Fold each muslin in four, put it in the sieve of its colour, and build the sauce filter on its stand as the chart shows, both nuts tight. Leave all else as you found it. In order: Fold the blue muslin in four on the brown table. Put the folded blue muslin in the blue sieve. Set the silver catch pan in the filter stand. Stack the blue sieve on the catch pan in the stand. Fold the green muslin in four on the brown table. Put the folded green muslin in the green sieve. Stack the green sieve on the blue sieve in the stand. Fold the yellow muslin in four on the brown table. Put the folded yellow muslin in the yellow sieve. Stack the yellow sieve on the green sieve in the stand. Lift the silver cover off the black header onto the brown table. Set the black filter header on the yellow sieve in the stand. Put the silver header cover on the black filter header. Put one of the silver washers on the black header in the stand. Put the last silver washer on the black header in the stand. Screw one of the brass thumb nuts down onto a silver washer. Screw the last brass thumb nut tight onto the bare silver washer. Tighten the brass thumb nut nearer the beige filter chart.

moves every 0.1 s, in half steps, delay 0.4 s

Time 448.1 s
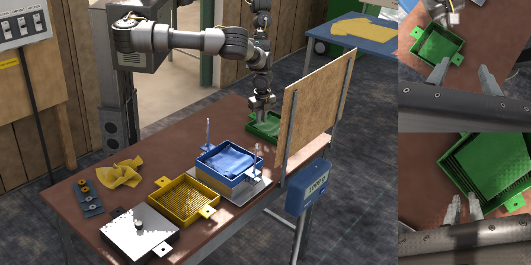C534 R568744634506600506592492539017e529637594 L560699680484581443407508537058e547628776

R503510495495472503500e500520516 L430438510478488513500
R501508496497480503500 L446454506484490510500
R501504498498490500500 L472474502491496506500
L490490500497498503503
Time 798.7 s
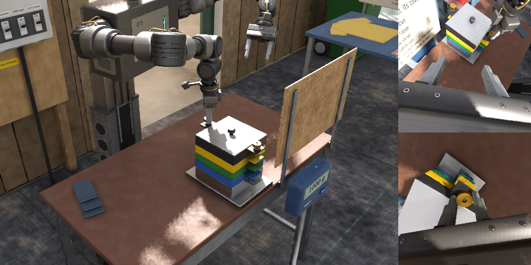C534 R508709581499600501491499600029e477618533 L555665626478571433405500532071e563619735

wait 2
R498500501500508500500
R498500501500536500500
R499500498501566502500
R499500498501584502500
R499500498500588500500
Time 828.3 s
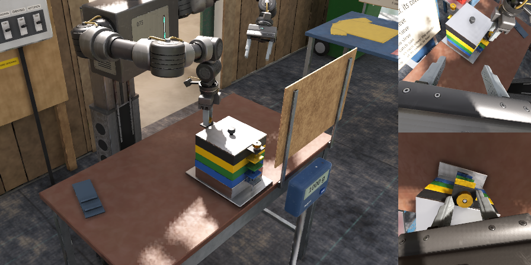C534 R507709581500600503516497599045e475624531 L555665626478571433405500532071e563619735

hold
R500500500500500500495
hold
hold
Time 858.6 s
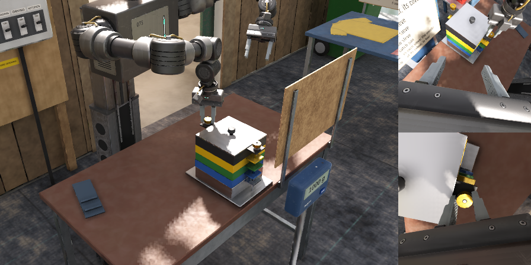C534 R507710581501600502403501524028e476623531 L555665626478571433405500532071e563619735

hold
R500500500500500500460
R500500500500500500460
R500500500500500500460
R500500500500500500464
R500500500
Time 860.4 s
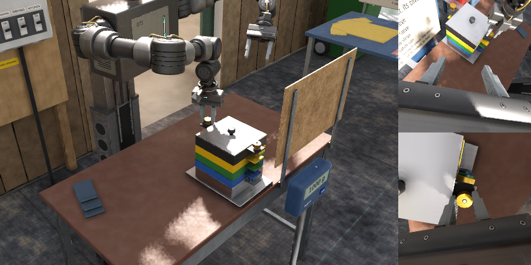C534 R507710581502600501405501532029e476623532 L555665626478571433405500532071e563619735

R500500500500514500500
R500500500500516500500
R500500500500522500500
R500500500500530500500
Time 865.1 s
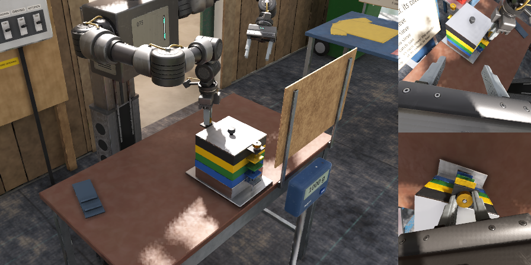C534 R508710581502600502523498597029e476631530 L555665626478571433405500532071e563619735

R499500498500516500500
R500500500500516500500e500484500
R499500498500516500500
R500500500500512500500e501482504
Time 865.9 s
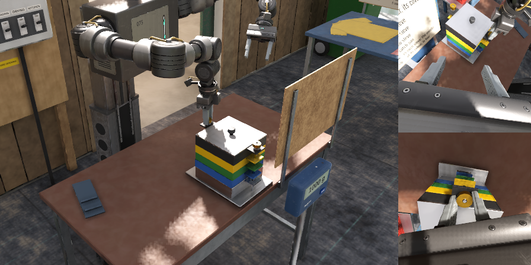C534 R508710581502600501537498593029e476625531 L555665626478571433405500532071e563619735

R499500498502508499500e497490499
R499500498500510500500e499486503
R500500500500510500500e500488500
R500500500500510500500e502484506
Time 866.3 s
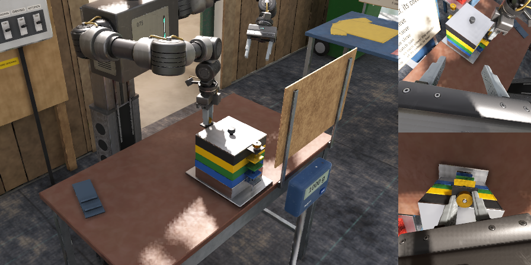C534 R508710581502600501540499592029e476623532 L555665626478571433405500532071e563619735

R500500500500508500500e501482504
Re499488503
hold
hold
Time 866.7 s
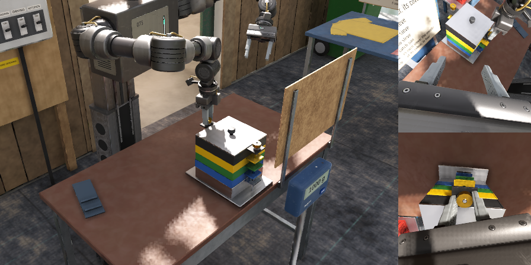C534 R508710581502600501544498590029e476621532 L555665626478571433405500532071e563619735

hold
hold
R499500498500502500515
hold
hold
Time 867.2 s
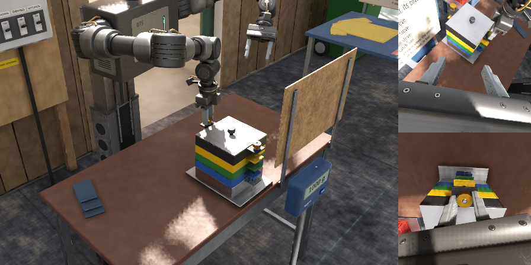C534 R508710581502600501546498589029e476619533 L555665626478571433405500532071e563619735

hold
hold
hold
R500498500 L500498500
R500488500e499492498 L500490500e500488500
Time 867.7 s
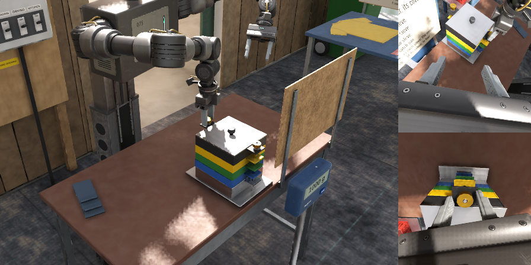C534 R507710581502600501547499588044e476619533 L555665626478571433405500532071e563619735

R500472500e499476498 L500474500e500472500
R500456500e499460498 L497456499e500458500
R498446501e497448499 L497444499e500452500
R498448501e497452499 L498448501e500456500
R500456500e499458498 L500456500e500460500
R500462500e500462500 L500464500e500462500
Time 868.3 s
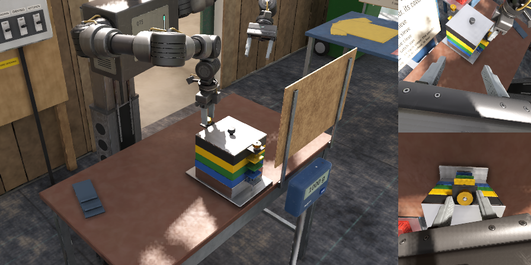C534 R508708581502600501547499588044e476617533 L555663626478571433405500532071e563617735

R500466500e500462500 L500466500e500462500
R500464500e500462500 L500464500e500462500
R500468500e502466499 L500466500e500464500
R500480500e502478499 L500480500e502474499
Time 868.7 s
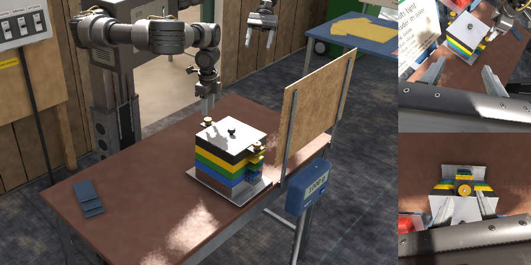C534 R507698581502600501547498588044e476607532 L555653626478571433405500532071e563608735

Re503490501
L500502500
hold
hold
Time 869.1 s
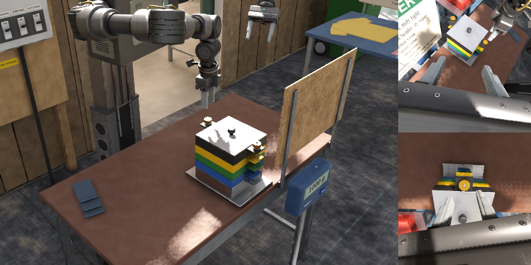C534 R508691581502600501547498588044e476600533 L555646626478571433405500532071e563601735

hold
B500500503
B500500515
B500500534
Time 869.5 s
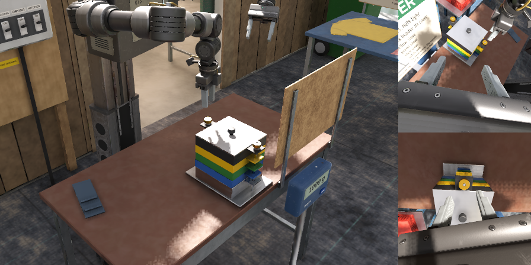C534 R508690581502600501547499588044e476599533 L555646626478571433405500532071e563599735

R502500503 L501500504 B500500551
R503498508500500500500 B500500561
L502498511 B500500560
B500500553
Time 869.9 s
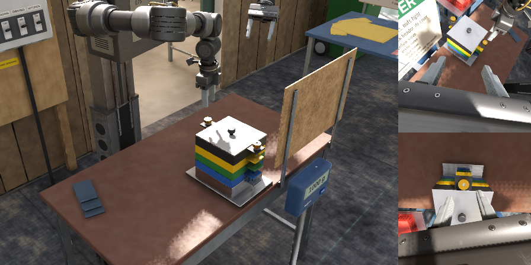C534 R508690582502600501545498589044e478599533 L555645627479571433405500530071e562599737

L498498496 B500500537
B500500517
R499502492 L498500488
R499502492
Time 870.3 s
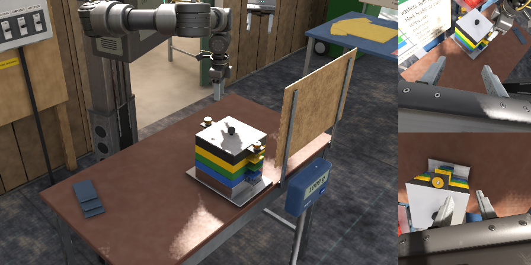C534 R519690597502600501531498595044e496599543 L558645649490571430401500515071e547599758

hold
hold
R500498504
hold
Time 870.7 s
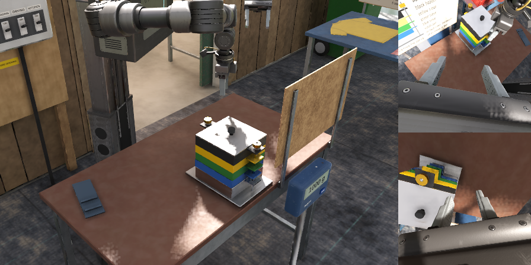C534 R523690603502600501524498597044e504599549 L558645658495571430400500508071e539599766

hold
hold
hold
hold
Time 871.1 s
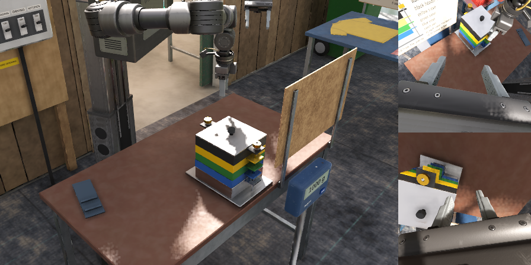C534 R523690603502600501524498597044e504599548 L558645658494571430400500508071e540599765

R507500485500504500500e494488490
R516500464500508500500e487476483
R527500436498514501500e480478469
R534502421498516501500
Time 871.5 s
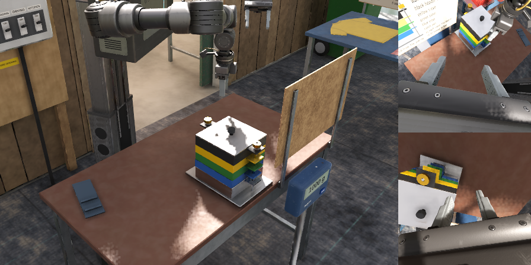C534 R523690602502600501524498597044e504599548 L558645657494571430400500508071e540599765

R537504413501520502500
R538504415501520502500
R535506418500520500500
R533506423498518501500
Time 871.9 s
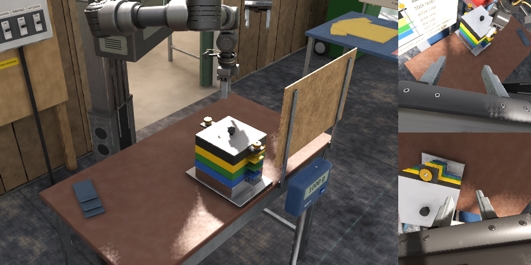C534 R525690597502600501529499596044e502596545 L558645658494571430400500508071e540599765

R532506426498520501500
R530506428498520501500
R529508431498520501500
R527508432500518500500
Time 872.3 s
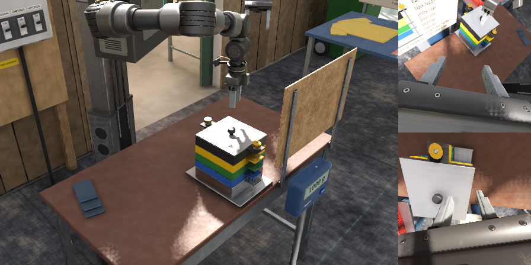C534 R533691580501600501542499591044e497597536 L558645657494571430400500508071e540599765

R527510432500516500500
R526510432499514498500
R526514434497514499500
R525514437500514500500
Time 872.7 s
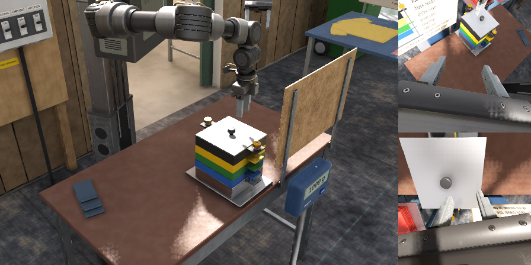C534 R539692565500600500553500585044e494599532 L558645658494571430400500508071e540599765

R522518445500514500500
R518518452500514500500
R513520467500510500500
R510520477499506498500
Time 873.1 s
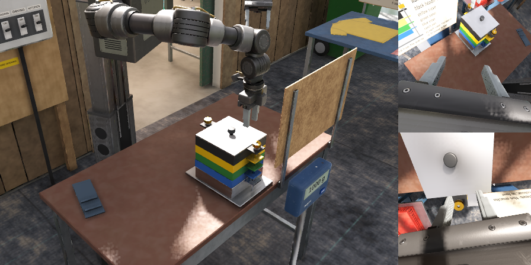C534 R544694552500600500562500579044e493601529 L558645658494571430400500508071e540599765

R506518487497504499500
R502514495
hold
R500504500
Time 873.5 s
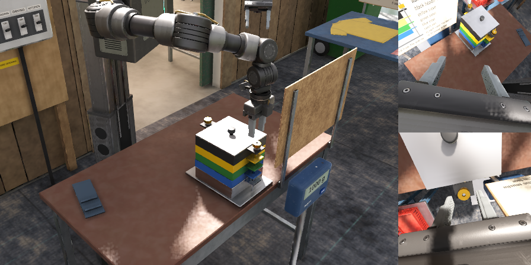C534 R548698543499600501569500573044e493605529 L558645658494571430400500508071e540599765

hold
hold
hold
R500502500502496499500
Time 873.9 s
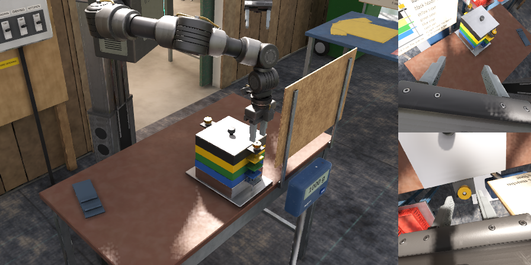C534 R549701541500600500570500571044e494607530 L558645658494571430400500508071e540599765

R500506500502490499500
R499514498500486500500
R499518498500482500500
R499518498500484500500
R500518500500490500500
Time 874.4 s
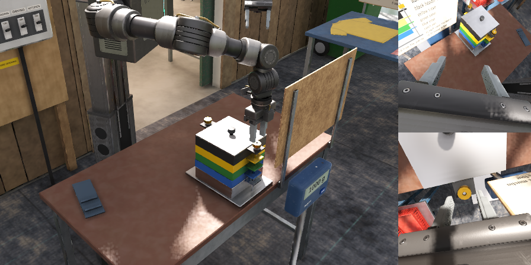C534 R549701541500600500569500572044e494607530 L558645658494571430400500508071e540599765

R500518500500496500500
R500520500
R500516500
R498512501
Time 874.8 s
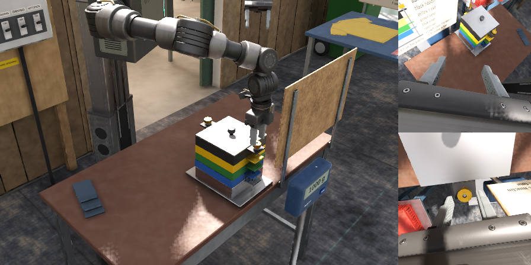C534 R549705541500600500561500579044e494609530 L558645658494571430400500508071e540599765

hold
hold
R500500500
hold
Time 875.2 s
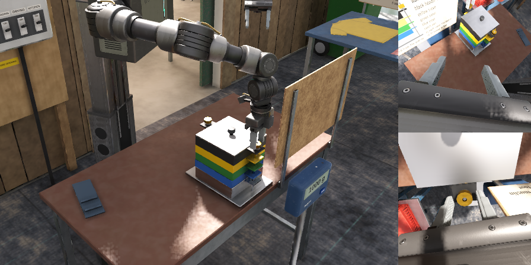C534 R549708541500600500560500580044e495611531 L558645658494571430400500508071e540599765

hold
R500500500500500500495
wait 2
R500498500500500500495
hold
